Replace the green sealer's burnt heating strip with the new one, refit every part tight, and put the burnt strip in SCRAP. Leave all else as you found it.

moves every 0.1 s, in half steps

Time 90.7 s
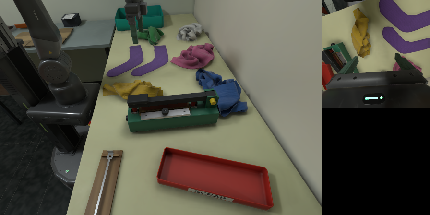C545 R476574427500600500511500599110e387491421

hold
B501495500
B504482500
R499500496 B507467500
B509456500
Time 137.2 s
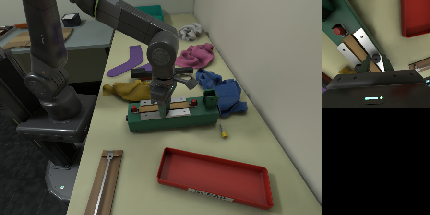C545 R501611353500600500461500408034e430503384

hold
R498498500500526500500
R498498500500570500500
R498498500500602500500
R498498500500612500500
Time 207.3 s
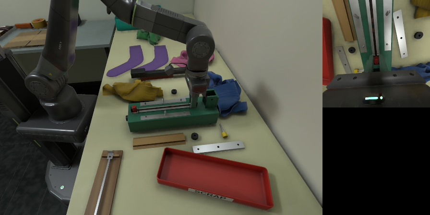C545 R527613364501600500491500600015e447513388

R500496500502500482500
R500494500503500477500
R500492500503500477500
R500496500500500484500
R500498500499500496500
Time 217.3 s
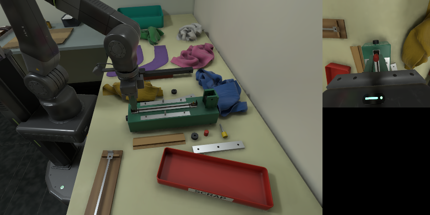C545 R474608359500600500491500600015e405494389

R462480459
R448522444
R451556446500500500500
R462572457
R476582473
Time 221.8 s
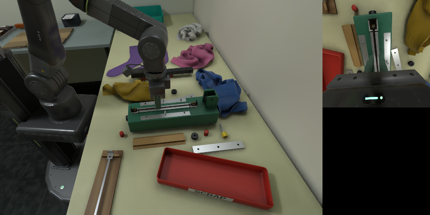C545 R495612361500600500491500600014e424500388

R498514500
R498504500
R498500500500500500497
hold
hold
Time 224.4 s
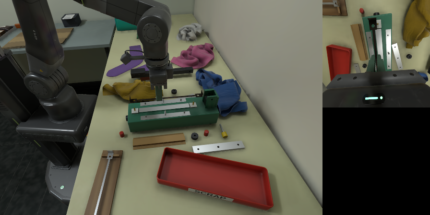C545 R498597355500600500495500600005e420498387

R549488413500514500500
R553500408500516500500
R552506406500518500500
R552506406498518498500
R551506409498516498500
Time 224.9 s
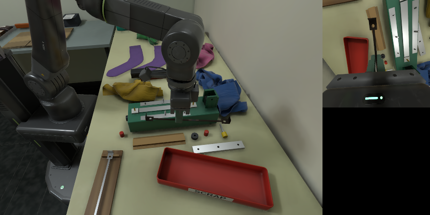C545 R513598330500600500510500599005e436507375

R551506409498516498500
R551514411500516500500
R549528415500516500500
R541552426498514498500
R531572442498510498500
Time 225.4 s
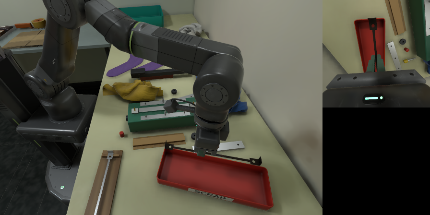C545 R526607307500600500524500597005e452523361

R520588467500506498500
R510594485
R501580496
R498560502
R498538502
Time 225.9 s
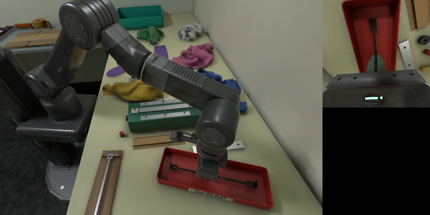C545 R528628304500600500526500597005e459533355

R498524502
hold
hold
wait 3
R499496504
hold
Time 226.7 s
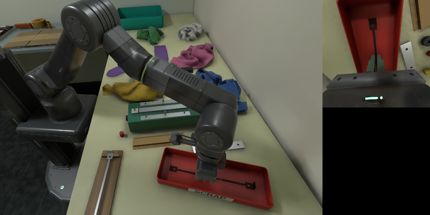C545 R528630304500600500526500597005e460535355

hold
hold
R498498502500502500511
hold
hold
hold
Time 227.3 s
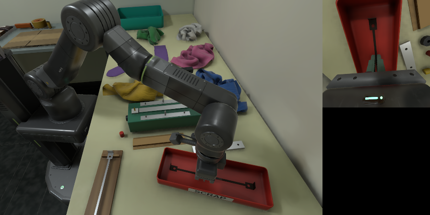C545 R528630304500600500526500596009e460534355

hold
hold
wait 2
R498482500
R498464500
R498438502
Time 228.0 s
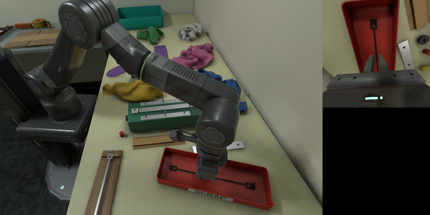C545 R528625304500600500526500596016e459533356

R494418503
R482406500500508500500
R464408501500518500504
R439426500500532500500
R417448499500542502500
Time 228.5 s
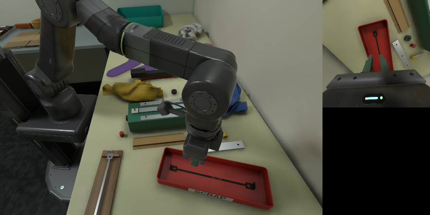C545 R518603304501600500543500590020e449522359

R403472497500550502500
R397492497500552500500
R395502498500554500500
R395506498500554500500
R395506498500554502500
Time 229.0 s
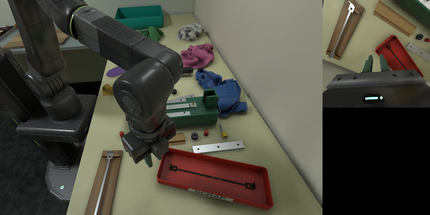C545 R490603302501600500581499558020e431508362

R395504498500554502500
R395504498500554502500
R397506497498554500500
R399514499498552500500
R403524499500548500500
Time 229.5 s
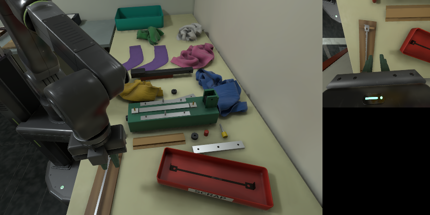C545 R462606301500600500599500512020e415500365

R429546499500536502500
R458564500500522502500
R482560500500510500500
R494542501
R498520502
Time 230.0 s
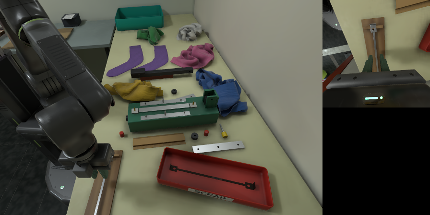C545 R454619301500600500600500497020e415501361

hold
hold
R500498502
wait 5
R498508502
R498518502
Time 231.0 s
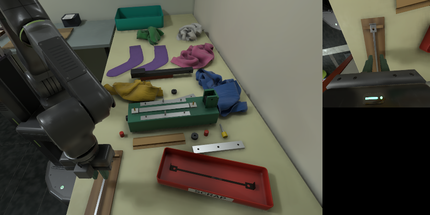C545 R454620301500600500600500497020e416502361

R498526500
R498530500
R498526500
R498518500
hold
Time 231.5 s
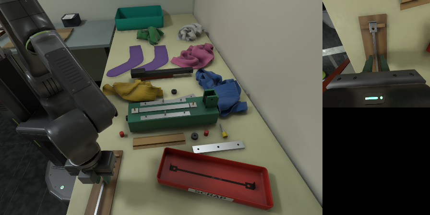C545 R454627300500600500600500497020e419504357

hold
hold
R500498502500500500497
hold
hold
R498500502500500500497
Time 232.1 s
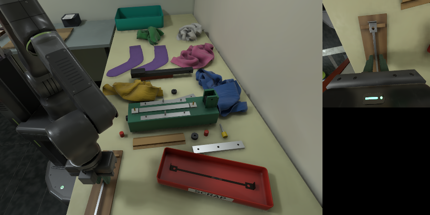C545 R454627300500600500600500497017e419504357

hold
R498498502500500500497
hold
R500498502500500500497
hold
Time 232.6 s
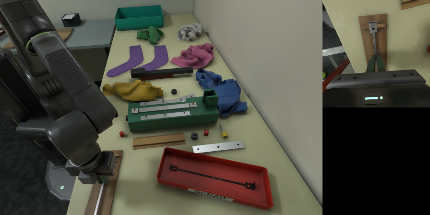C545 R454627300500600500600500497006e419504357

R498500502498500500497
hold
R498498502500500500500
hold
hold
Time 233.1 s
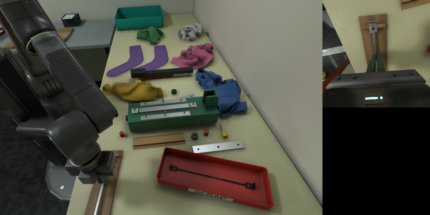C545 R454627300500600500600500497005e419504357

R500484500500500500506
R500464502
R498440502
R500418502
R503406508500494500500
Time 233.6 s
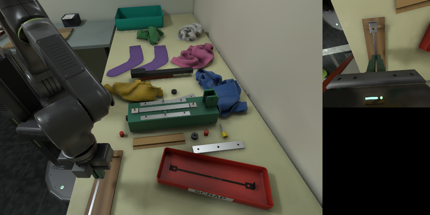C545 R454616300500600500600500497005e414501362

R509404519500486500500
R523420539500472500500
R536442558500456500500
R548470574500442500500
R553488584500434500500
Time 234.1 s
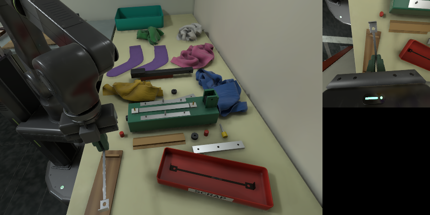C545 R462597312500600499596500529005e407496374

R556498587500430500500
R556498587502430500500
R556498587502430500500
R556498587500430500500
R556500589500430500500
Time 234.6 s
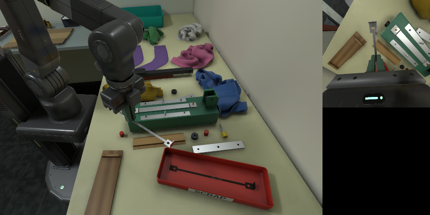C545 R477597336500600499557501582005e409495382

R556500587502430500500
R556498585502432498500
R553502584502434498500
R543524567502446500500
R530546546500462500500
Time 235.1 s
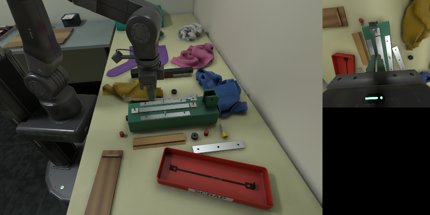C545 R491599358500600500499500600005e416497388

R515548524500482500500
R503538508
R498520500502500498500
hold
hold
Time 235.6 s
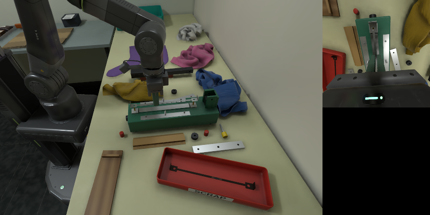C545 R493607361500600500490500600005e420498388

hold
hold
hold
R498500498
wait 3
R498506500
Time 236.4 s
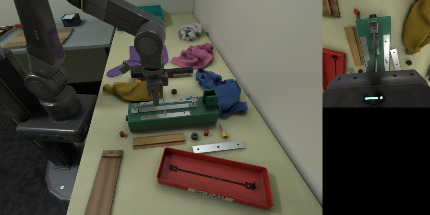C545 R493608361500600500491500600005e420498388

R496512501
R498516500
R498516500
R498518500
R498516502
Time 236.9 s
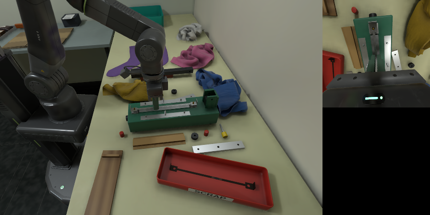C545 R493613361500600500491500600005e423499387

hold
R498502500
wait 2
R498498500500500500510
R498498500500500500509
hold
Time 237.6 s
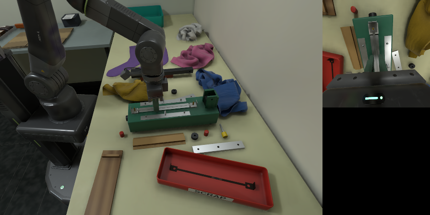C545 R493613361500600500491500600013e424500387

hold
hold
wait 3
R498482500
R494464499500500500514
R472458488
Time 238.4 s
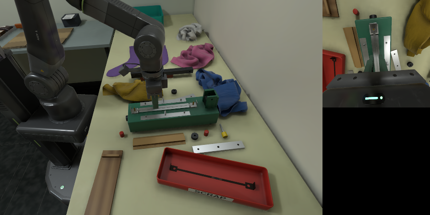C545 R492609361500600500491500600015e421499388

R446464473
R422480460
R407500452
R403516450
R407528452
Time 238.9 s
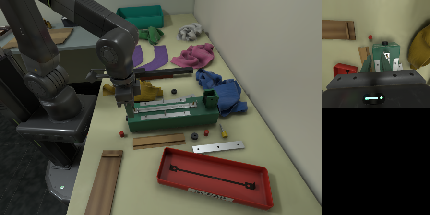C545 R470608349501600501491499600028e406494386

R427552463
R450570476
R474566487
R491546495
R498522500
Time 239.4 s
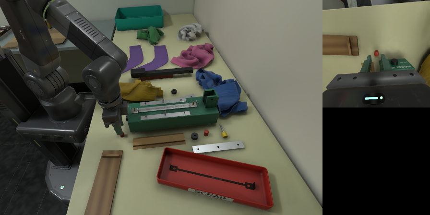C545 R461622344500600501491499600028e410495382

hold
hold
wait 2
R500500502
R500508502
R500522500
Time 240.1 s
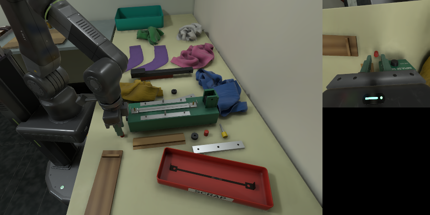C545 R461624344500600500491500600028e411496381

R500530500
R498530500
R498522502
hold
hold
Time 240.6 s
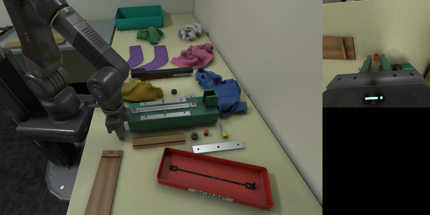C545 R461630344500600500491500600028e417498379

R498498500498500500472
hold
R500500500500500500500
hold
hold
hold
